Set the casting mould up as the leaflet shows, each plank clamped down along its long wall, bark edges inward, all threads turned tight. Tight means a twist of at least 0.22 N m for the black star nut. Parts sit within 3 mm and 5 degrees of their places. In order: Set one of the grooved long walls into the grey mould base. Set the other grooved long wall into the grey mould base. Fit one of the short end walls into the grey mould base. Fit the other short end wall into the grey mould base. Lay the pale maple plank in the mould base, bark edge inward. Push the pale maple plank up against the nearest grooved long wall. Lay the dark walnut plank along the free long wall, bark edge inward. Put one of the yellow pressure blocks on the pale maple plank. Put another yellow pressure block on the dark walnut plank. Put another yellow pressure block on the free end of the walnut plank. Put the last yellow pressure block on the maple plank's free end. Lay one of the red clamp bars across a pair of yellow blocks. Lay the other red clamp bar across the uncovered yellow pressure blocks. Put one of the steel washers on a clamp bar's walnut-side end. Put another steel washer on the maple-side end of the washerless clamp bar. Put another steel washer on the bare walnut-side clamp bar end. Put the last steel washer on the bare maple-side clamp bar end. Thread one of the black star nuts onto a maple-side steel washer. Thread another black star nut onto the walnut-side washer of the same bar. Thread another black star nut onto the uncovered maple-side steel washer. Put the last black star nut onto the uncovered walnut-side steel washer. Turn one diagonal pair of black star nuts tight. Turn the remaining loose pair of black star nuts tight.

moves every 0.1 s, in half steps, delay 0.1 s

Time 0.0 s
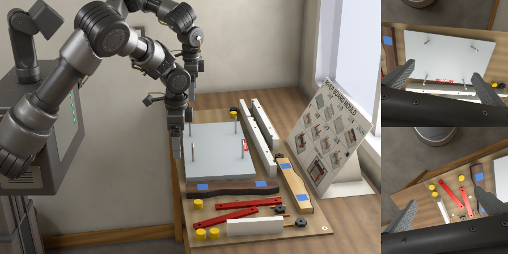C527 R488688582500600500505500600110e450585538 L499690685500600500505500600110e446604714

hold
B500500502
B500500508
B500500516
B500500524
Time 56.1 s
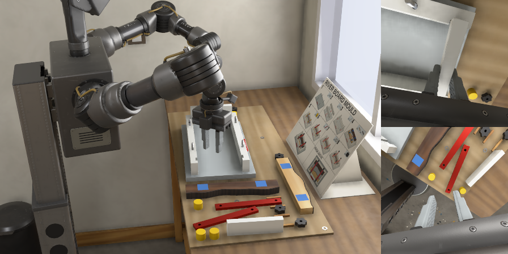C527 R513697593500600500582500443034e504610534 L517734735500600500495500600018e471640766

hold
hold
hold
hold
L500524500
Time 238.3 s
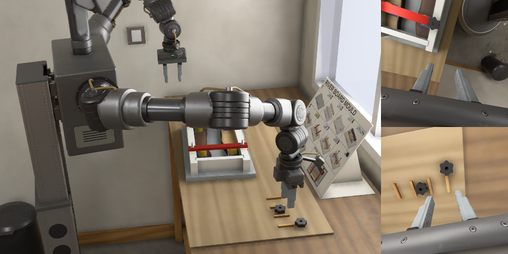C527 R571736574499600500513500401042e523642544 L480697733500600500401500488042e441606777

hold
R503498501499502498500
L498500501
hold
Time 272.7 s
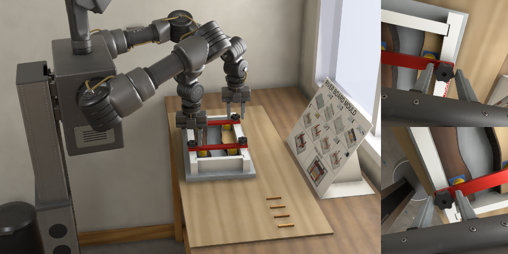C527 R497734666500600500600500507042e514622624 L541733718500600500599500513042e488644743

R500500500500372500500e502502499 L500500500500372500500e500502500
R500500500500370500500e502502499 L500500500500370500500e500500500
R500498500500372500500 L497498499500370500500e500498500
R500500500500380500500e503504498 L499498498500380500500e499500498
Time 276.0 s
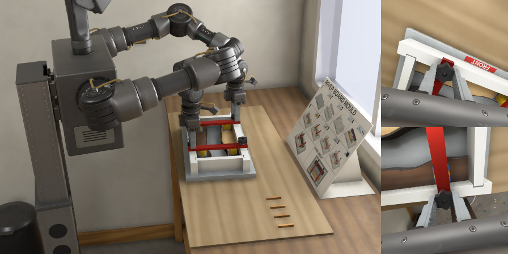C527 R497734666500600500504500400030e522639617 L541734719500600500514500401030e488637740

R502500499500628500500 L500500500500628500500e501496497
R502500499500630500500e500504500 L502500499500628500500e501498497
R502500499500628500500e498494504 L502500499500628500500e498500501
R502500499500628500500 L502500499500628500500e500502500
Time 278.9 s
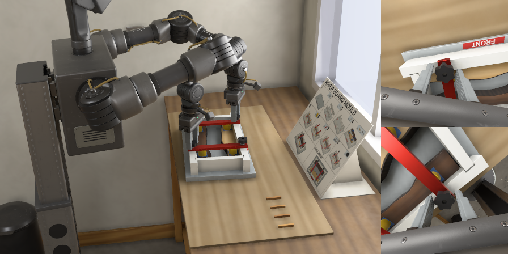C527 R497734666500600500466500406042e519631619 L541734719500600500476500403042e488644743

R500498500500370500500 L499500498500370500500e500500500
R500500500500370500500 L499500498500370500500e500498500
R500500500500372500500 L499500498500372500500e500502500
R500500500500374500500 L500500500500372500500e500500500
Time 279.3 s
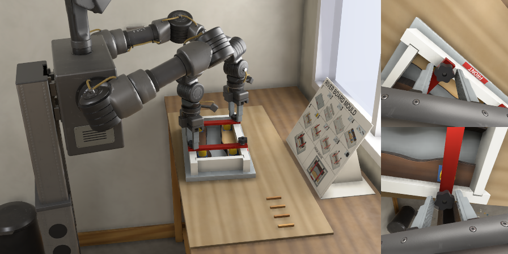C527 R497734666500600500551500414042e516626622 L541734718500600500560500420042e488644742

R499500498500372500500 L500500500500372500500e500500500
R500498500500372500500e493488504 L500498500500372500500e502498499
R500500500500372500500e502500499 L499498498500372500500e501498497
R500500500501372502500 L500500500500372500500e500502500
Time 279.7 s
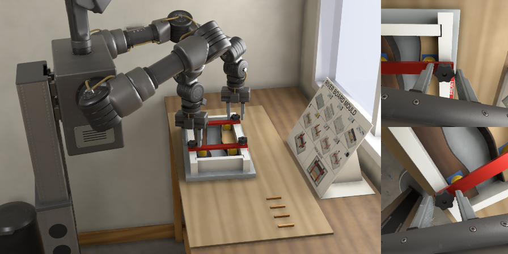C527 R497734666500600500599500484042e514622623 L541734719500600500600500494042e488644743

R500500500501372502500e502502496 L502500499500372500500e500502500
R500500500500370500500 L500500500500370500500e500500500
R500498500500370500500e500500500 L500498500500370500500e500502500
R500500500500372500500e503506498 L498500501500372500500e500500500
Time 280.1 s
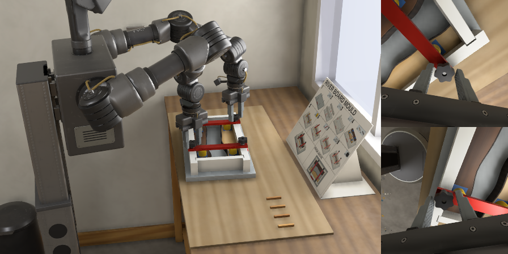C527 R497734666500600500576500565042e514622623 L541734718500600500568500573042e488644743

R499500498500374500500 L498500501500374500500e500500500
R500500500500398500500 L500500500500400500500e501494497
R500500500500444500500 L501500497500444500500
R500500500500482500500
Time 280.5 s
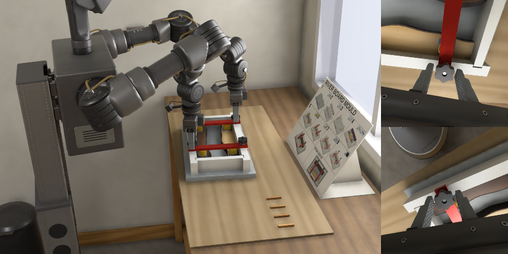C527 R497734666500600500510500600042e513621624 L541734719500600500500500600042e488644743

L500498500
L500500500500500500500
R500500500500500500460 L500500500500500500460
R500500500500500500460 L498500501500500500460
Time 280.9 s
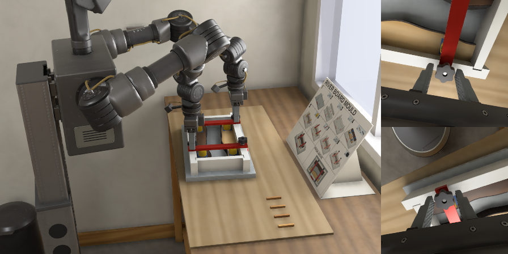C527 R497734666500600500507500600042e513621624 L541734718500600500496500600042e488644742

R498498501500500500461 L498500501500500500460
L500498500500500500461
hold
hold
R498498501500508500500 L500498500500508500500
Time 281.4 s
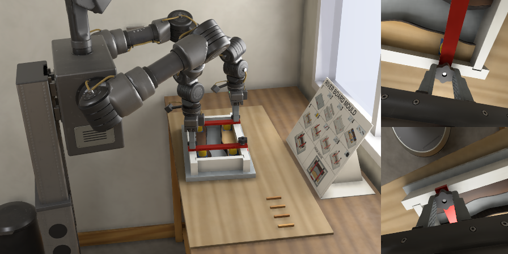C527 R497734666500600500507500600030e513621624 L541734719500600500496500600030e488644743

R498498501500550500500 L500498500500548500500
R498500501500594500500 L500500500500594500500
R498500501500622500500 L500500500500622500500
R498500501500628500500 L500500500500628500500e501466486
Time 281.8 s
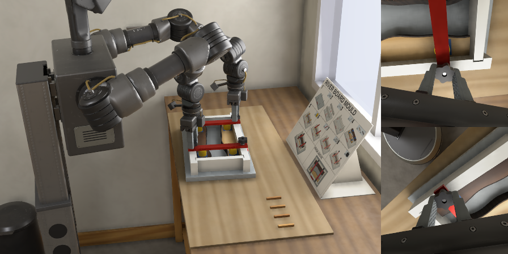C527 R497734666500600500545500589030e514623623 L541734719500600500536500593030e488642742

R498500501500630500500 L500500500500630500500
R498500501500632500500 L500500500500630500500e501482490
R499500503500632500500 L500500500500630500500e501498497
R499500503500630500500 L500498500500628500500e500500500
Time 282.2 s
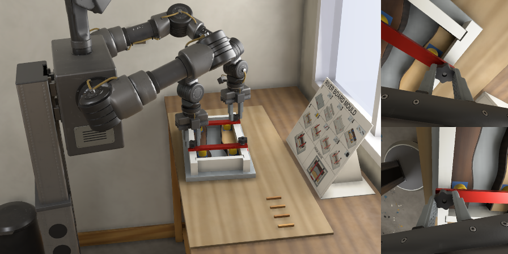C527 R497734666500600500598500522030e517628621 L541734719500600500595500532030e488637740

R501500502500628500500 L500498500500630500500e500500500
R501500502500628500500 L499498498500628500500e502500496
R501500502500630500500 L499498498500630500500e502504499
R501500502500628500500 L499498498500628500500
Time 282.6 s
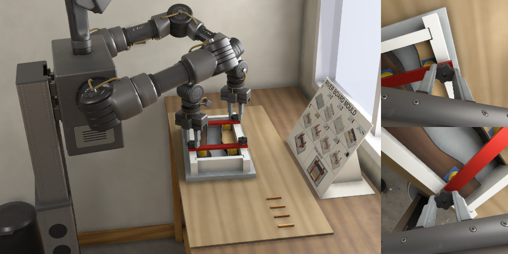C527 R497734666500600500586500449030e520632619 L541734719500600500590500457030e489637740

R503500501500628500500e506518494 L500498500500628500500e501498497
R503500501500630500500 L500500500500630500500e502502496
R503500501500630500500 L500500500500630500500e502504499
R503500501500630500500 L500500500500628500500e500498500
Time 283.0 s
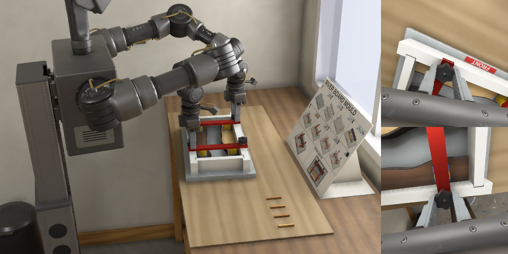C527 R497734666500600500505500400030e521636618 L541734719500600500514500401030e489637740

R503500501500628500500 L500500500500628500500e500500500
R502500499500628500500e500500500 L500500500500628500500e501500497
R502500499500630500500 L500500500500630500500e499504503
R502500499500630500500 L500500500500630500500e500500500
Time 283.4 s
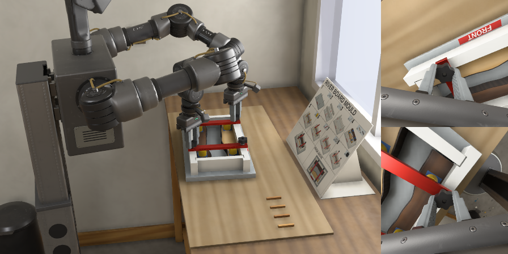C527 R497734666500600500435500424030e522639617 L541734719500600500442500418030e489637739

R502500499500630500500e498494501 L500500500500628500500e500498500
R502500499500628500500 L500500500500628500500e500498500
R501500497500630500500 L500500500500630500500
R501500497500620500500e504514495 L500498500500622500500
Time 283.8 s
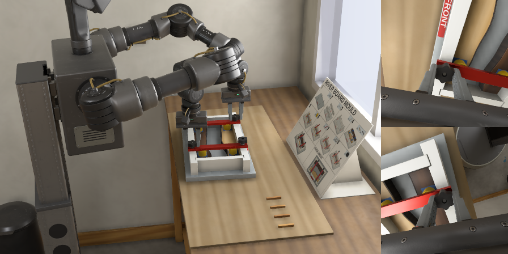C527 R497734667500600500401500512030e522639617 L541734719500600500400500503030e489637739

R501498497500580500500 L500498500500582500500
R501498497500534500500
hold
hold
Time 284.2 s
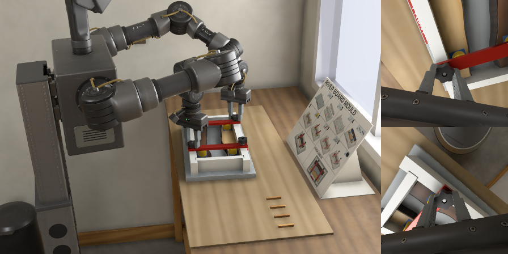C527 R497734666500600500417500556030e522641616 L541734719500600500412500548030e489634738

R499498498500500500512 L500498500500500500512
hold
hold
hold
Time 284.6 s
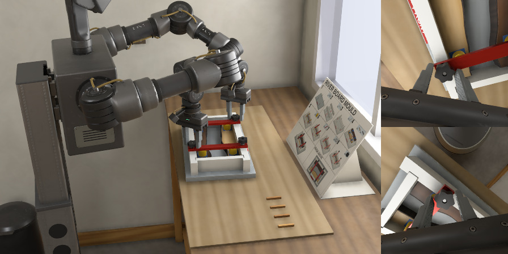C527 R497734666500600500417500556042e522641616 L541734719500600500412500548042e489634738

R500502500500490500500 L499500498500492500500
R500500500500450500500 L499500498500452500500
R500500500500406500500 L500500500500406500500
R500500500500380500500 L500500500500378500500
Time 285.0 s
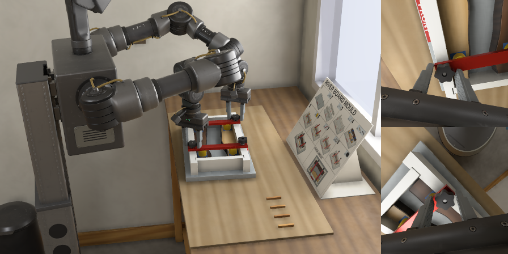C527 R497734666500600500407500538042e522641616 L541734718500600500404500529042e489635738

R500500500499374498500e492476510 L500500500500374500500
R500500500499372498500 L500502500500372500500
R498498501500370500500 L500500500500372500500
R500500500500370500500e493476504 L498500501500370500500
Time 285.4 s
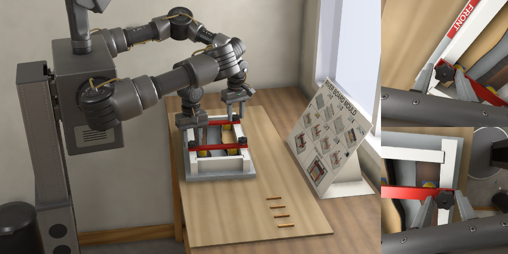C527 R497734666500600500406500465042e521637618 L541734718500600500410500457042e489640741

R500498500500372500500 L500500500500372500500e498516508
R499500498500372500500 L500500500500372500500e500502500
R499498498500370500500 L499498498502372499500e501496497
R500500500500372500500 L499498498500372500500e500498500
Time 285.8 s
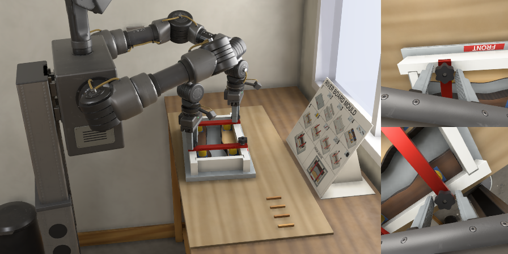C527 R497734666500600500467500405042e519632619 L541734719500600500476500403042e488644743

R500500500500372500500 L499500498500372500500e500500500
R500500500500374500500 L500500500500372500500
R500498500500372500500 L500500500500372500500e500500500
R500500500500370500500 L500500500500372500500e500500500
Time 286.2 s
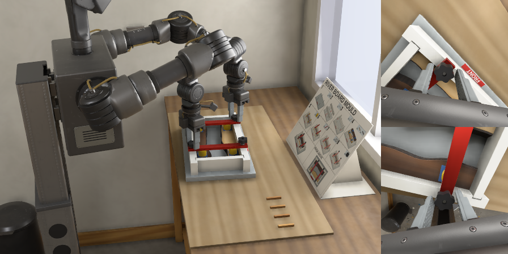C527 R497734666500600500560500420042e517628621 L541734718500600500567500426042e488644743

R500500500500370500500 L500500500500370500500e501496497
R499500498500372500500 L499500498500370500500e500500500
R499498498500372500500e491486505 L500498500500370500500e500498500
R500498500500370500500e498494501 L500498500500372500500e500502500
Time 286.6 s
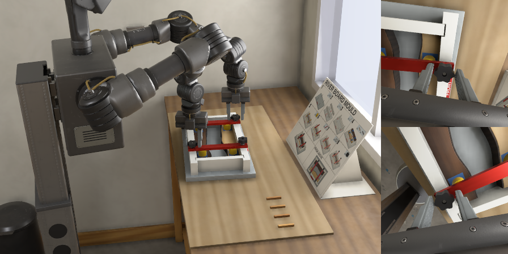C527 R497734666500600500600500494042e515623623 L541734718500600500600500504042e488644743

R500500500500370500500 L500500500500372500500e500502500
R500500500500372500500e502502499 L500500500500372500500e500500500
R500500500500372500500 L499500498500372500500e500500500
R500500500500372500500e503502498 L499500498500372500500e497496499
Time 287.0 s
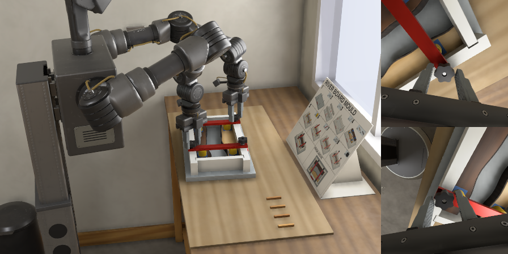C527 R497734666500600500576500566042e514622624 L541734719500600500569500572042e488644743

R500500500500380500500e503506498 L499500498500380500500
R500500500500422500500 L500500500500420500500
R500500500500466500500
hold
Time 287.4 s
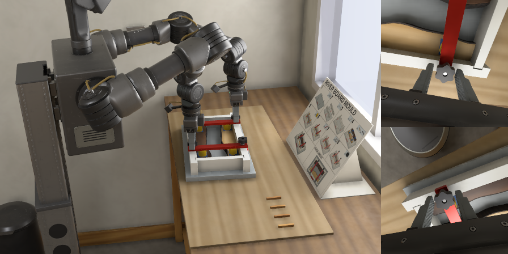C527 R497734666500600500508500600042e515623623 L541734718500600500498500600042e489645743

hold
L498498501500500500500
R500498500500500500460 L500498500500500500460
R500500500500500500460 L500500500500500500460
R500500500500500500460 L500500500500500500460
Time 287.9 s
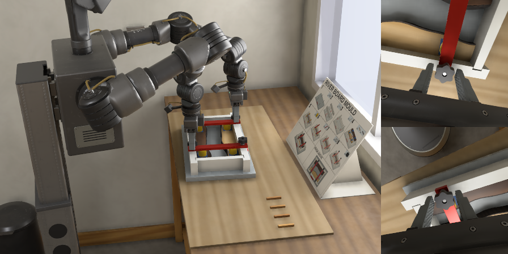C527 R497734666500600500506500600042e514623623 L541734719500600500497500600042e488645743

R500500500500502500469 L500500500500500500466
hold
hold
R500500500500524500500 L499500498500526500500
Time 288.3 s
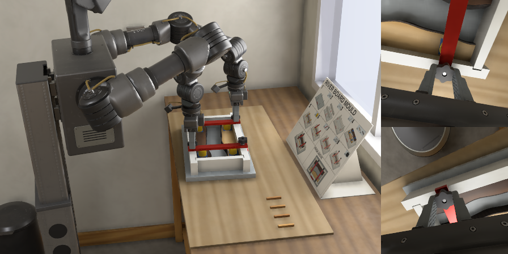C527 R497734666500600500507500600030e514623623 L541734719500600500497500600030e489645743

R500500500500568500500 L499500498500572500500
R500500500500606500500 L499500498500610500500e501472490
R500500500500620500500 L499500498500626500500
R500500500500624500500 L500500500500630500500
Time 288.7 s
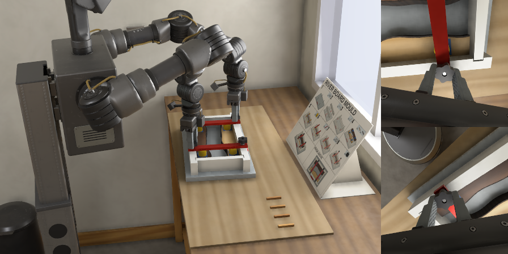C527 R497734666500600500544500590030e516625622 L541734719500600500537500593030e489643742

R500500500500624500500 L500500500500630500500
R500500500500624500500 L500500500500630500500
R501500502500624500500e509518492 L500500500500630500500e501490495
R501500502500622500500 L500500500500628500500e501496497
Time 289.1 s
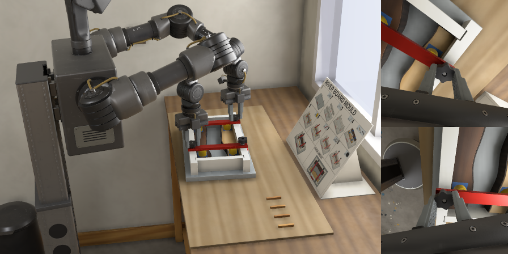C527 R497734666500600500596500527030e518630620 L541734718500600500595500530030e489638740

R501500502500624500500 L500500500500630500500e500500500
R501500502502624499500 L500500500501630502500e501502497
R501500502502624499500 L500500500501630502500e502504496
R501500502502624499500 L500500500501630502500e501500497
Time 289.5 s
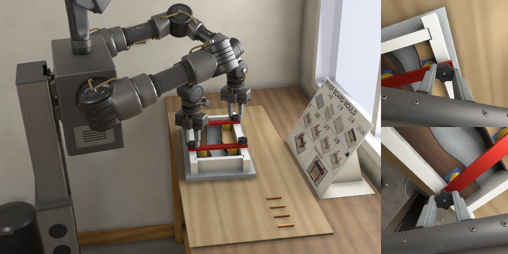C527 R497734666500600500585500447030e520634619 L541734718500600500584500446030e489637740

R501500502502624499500 L500500500501628502500e501496495
R503500501502622499500 L500500500500628500500e500500500
R503500501500624500500 L500500500500630500500e500500500
R503500501500624500500e503510498 L500500500500630500500e501500497
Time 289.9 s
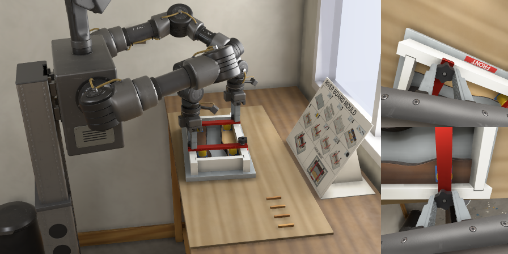C527 R497734666500600500517500401030e522638617 L541734719500600500513500401030e489637740

R503500501500624500500e498494501 L500500500500630500500e500500500
R502500499499612498500 L500500500502618499500e500500500
R502500499499594498500 L500500500502596499500e500502500
R502500499500574500500 L500500500500574500500
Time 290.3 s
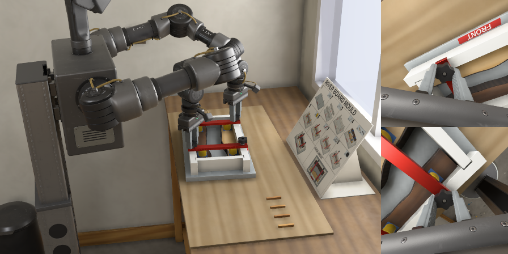C527 R497734666500600500440500420030e522639617 L541734719500600500434500425030e489637740

R502500499500558500500e500500500 L500500500500558500500
R502500499500540500500 L500500500500540500500e501496497
hold
hold
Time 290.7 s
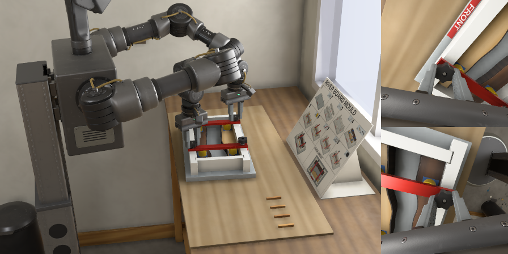C527 R497734666500600500415500447031e522640617 L541734719500600500411500455030e489637739

L500500500500504500500
hold
R502500499499504498512 L500500500500504500511
hold
hold
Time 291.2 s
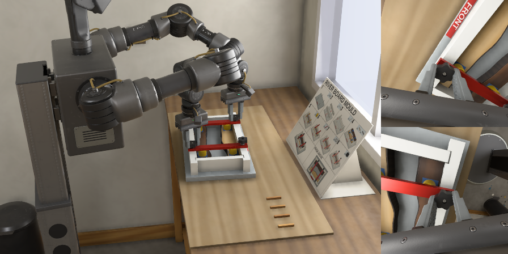C527 R497734666500600500412500452030e522640617 L541734719500600500409500459030e489637739

R498500501500500500500
hold
hold
R499500498
hold
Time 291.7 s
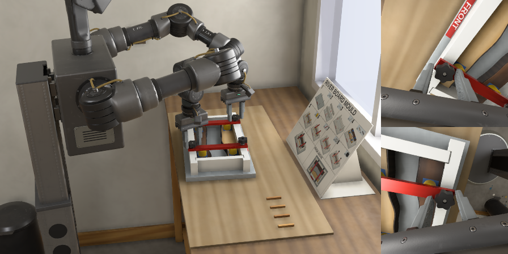C527 R497734666500600500412500453042e522640617 L541734719500600500408500461041e489637739

hold
R500500500
R500484500 L499482498
R500456500e496460493 L499452498500498500500
R513442495500478500500 L489440504500474500500
R532452483500438500500 L468452512500432500500
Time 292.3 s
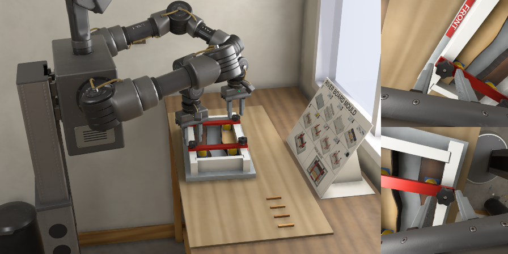C527 R498731666500600500412500453042e522637616 L541731719500600500408500460041e488634740

R550472475500404500500 L453474519500398500500
R560486476500390500500 L449490521500384500500
R562494480500386500500e505472465 L451496520501382502500
R561496481500388500500e501472474 L451496515501382502500e474504546
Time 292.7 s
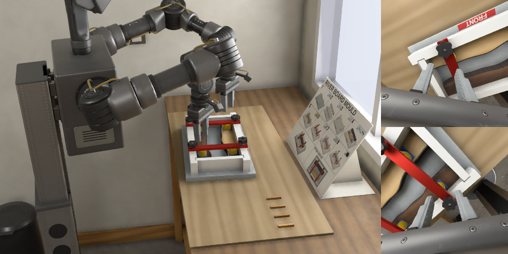C527 R507724662500600500457500409042e523629609 L532724722500600500454500411041e483632750

R559496482500386500500e498474478 L451496511500380500500e474498539
R555494484500386500500 L450496506500382500500e476488530
R554494489500386500500 L453496502500382500500e477488528
R555494495500386500500 L454494501500382500500e479488524
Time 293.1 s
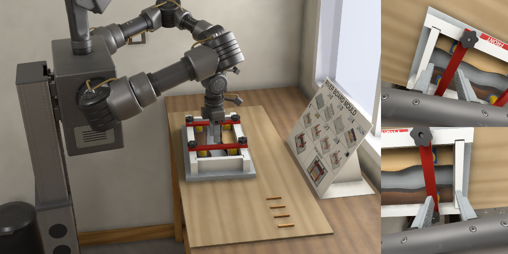C527 R519723659500600500533500405042e522624605 L522723724500600500532500405041e478632758

R553498499502388499500 L456496496498382501500e482492520
R553496503502386499500 L456496493498382501500e483496519
R551496504500386500500 L458496488500382500500e487490513
R552494509500386500500 L458494483500382500500e489488509
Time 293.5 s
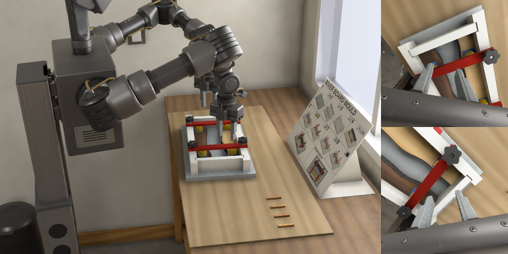C527 R529722659499600500589501455042e521621605 L514722723500600500590500456041e474630763

R548496514500386500500e495502519 L460494479500382500500e492494507
R549494520502386499500e501516518 L459496478498380501500e495504508
R547496521502388499500e502522520 L461498474498382501500e498492497
R548498523500388500500e496520525 L462498471498384501500e500484493
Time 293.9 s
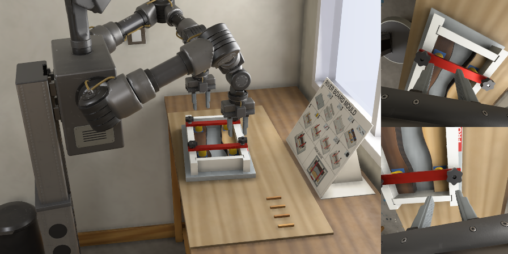C527 R539721662499600500596501529042e520620609 L506721719501600500594499535041e472629764

R542496520499398498500e496518528 L465496472501394502500
R533496517500416500500 L472494477500410500500
R520498511500446500500 L482496485500440500500
R510500506500472500500 L491500493
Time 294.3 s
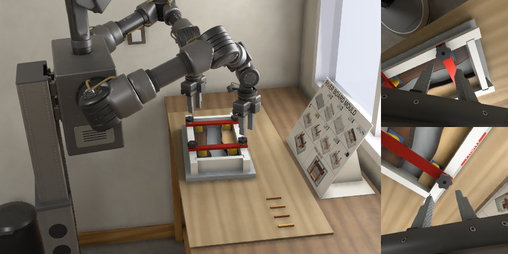C527 R546721665500600500563501577042e519623615 L500721715500600500557499582041e472627763

L498500497498492501500
R500500500
hold
R497504502 L497504502
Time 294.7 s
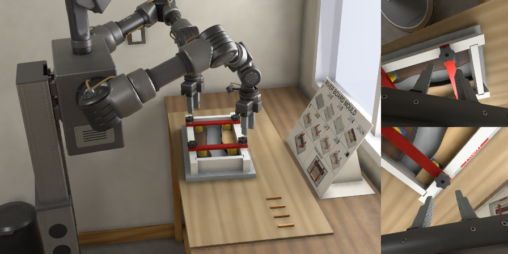C527 R548721666500600500553501585042e518623616 L499721714500600500546500589041e472628763

R483524510502502499500 L483524510
R470546520502504499500 L470546516500502500500
R473562518e511550510 L473562514
R490558511e512556509 L488560507
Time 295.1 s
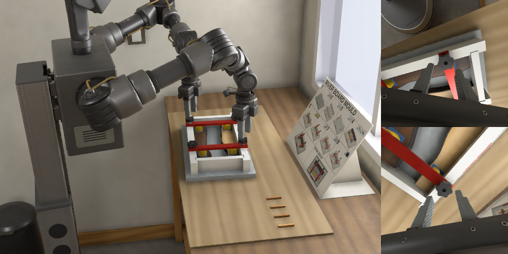C527 R544727668500600500555500584042e519626617 L495726715500600500546500589041e472631765

R500540500 L498540501
L501516497
hold
hold
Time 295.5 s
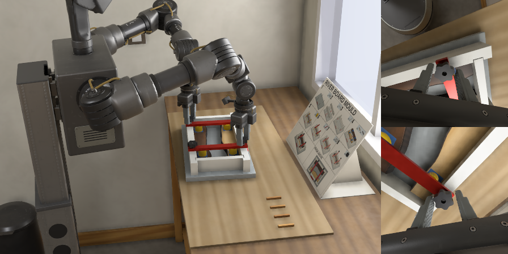C527 R544733669500600500555500584042e520633618 L495733716500600500546500589041e473637766

hold
hold
R500502500500500500460 L503500501500500500460
R500500500500500500460 L502500499500500500460
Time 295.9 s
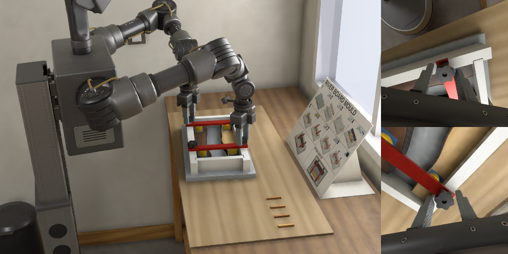C527 R543733669500600500555500584042e520633618 L495733716500600500546500589041e473637766

R499500498500500500460 L499498498500500500460
R500498500500500500460 L497500499500500500468
hold
hold
R500500500500508500500 L497500499501508502500
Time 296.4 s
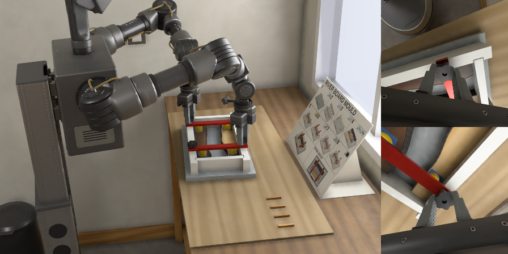C527 R543733669500600500555500584030e520633618 L495733716500600500546500589030e473637766

R500500500500546500500 L497500499501544502500
R500500500500588500500 L497500499500586500500e501490495
R500500500500614500500 L498500501500614500500
R500500500500620500500 L498500501500622500500
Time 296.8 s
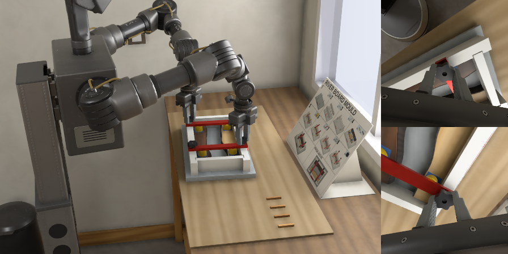C527 R543733669500600500569500572030e521635617 L495733716500600500561500579030e473637766

R500500500500620500500 L500500500500620500500e504490491
R500500500500620500500 L500500500500620500500
R500500500500620500500 L500500500502620499500
R500500500500620500500e502512499 L501500502500620500500
